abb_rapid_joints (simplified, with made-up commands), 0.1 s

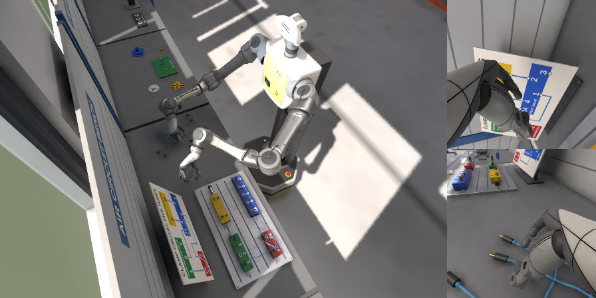R joints 42 20 -19 66 78 -84 -24, 661 -106 38, -46 29 -84, 54 84 0, 15, tips 16 29 123, 18 73 123, 7 47 80, -11 43 71. L joints 65 48 -70 97 23 -95 43, 750 305 239, 5 70 -71, -100 7 0, 14, tips 16 -29 122, 18 -73 124, 7 -47 80, -11 -43 71. Torso joints 793. Base. Camera 853 883 1406, -23 -49 -84, -91 42 0
T_ROB_R: MoveAbsJ [42.4,20.3,-19.4,65.8,77.9,-84.1,-24.1], v10, fine, tool0;
T_ROB_R: g_MoveTo 14.6;
T_ROB_R: Set_thumb [16.1,29.2,122.6];
T_ROB_R: Set_index [17.8,72.7,123.5];
T_ROB_R: Set_middle [6.6,47.2,79.9];
T_ROB_R: Set_ring [-10.9,43.4,71.2];
T_ROB_L: MoveAbsJ [64.7,47.8,-70.1,96.9,22.8,-94.6,42.6], v10, fine, tool0;
T_ROB_L: g_MoveTo 14.1;
T_ROB_L: Set_thumb [16.2,-29.4,121.9];
T_ROB_L: Set_index [17.5,-72.7,123.5];
T_ROB_L: Set_middle [6.5,-46.7,79.9];
T_ROB_L: Set_ring [-11.0,-43.0,71.3];
Set_torso [793.1];
Set_base [0.0,0.0,0.0];

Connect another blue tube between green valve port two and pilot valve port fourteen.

T_ROB_R: MoveAbsJ [39.8,19.5,-20.1,68.7,76.7,-82.9,-23.2], v150, fine, tool0;
T_ROB_R: g_MoveTo 15.0;
T_ROB_R: Set_thumb [16.0,28.6,122.2];
T_ROB_R: Set_index [17.4,72.9,123.5];
T_ROB_R: Set_middle [7.0,47.4,80.6];
T_ROB_R: Set_ring [-10.9,43.4,71.3];
T_ROB_L: MoveAbsJ [64.7,47.8,-70.1,96.9,22.9,-94.6,42.5], v10, fine, tool0;
T_ROB_L: g_MoveTo 14.3;
T_ROB_L: Set_thumb [16.1,-29.6,121.9];
T_ROB_L: Set_index [17.3,-72.4,124.1];
T_ROB_L: Set_ring [-11.0,-43.7,70.6];
